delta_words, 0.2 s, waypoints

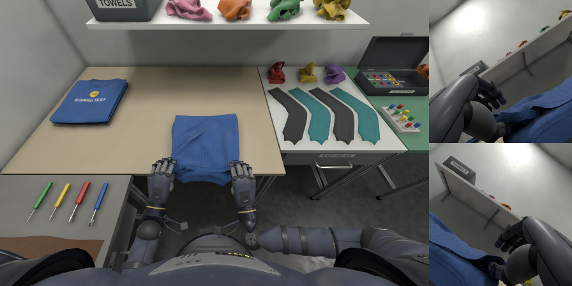R 67 553 276, -14 38 92, -6 -93 37, 26, tips 15 26 124, 21 67 125, 4 67 126, -12 68 121, -27 70 110. L -152 553 287, 14 37 92, -6 93 -37, 27, tips 15 -26 124, 21 -67 125, 4 -68 125, -13 -68 122, -28 -70 109. Base. Head 0 54. Camera 597, 0 81 58, 100 0 0

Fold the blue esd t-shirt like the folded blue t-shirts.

R near 16 tipnear 2 open 1t500500500i500500500m500500500r499501501l500500500 L near 17 tipnear 2 tipleft 1 close 1t500500500i500500500m500500500r500500500l500500500 B500500500
